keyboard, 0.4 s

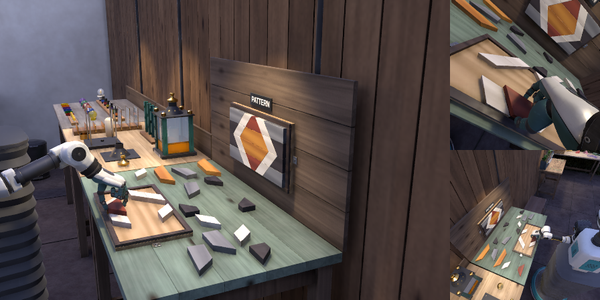R -367 570 1384, 2 100 2, 92 -2 39, 29, tips 15 17 124, 15 75 125, 7 45 63, -10 42 56, -22 42 51. Base. Camera 622, 0 27 96, 100 1 0

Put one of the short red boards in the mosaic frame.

> a1 f10 x15
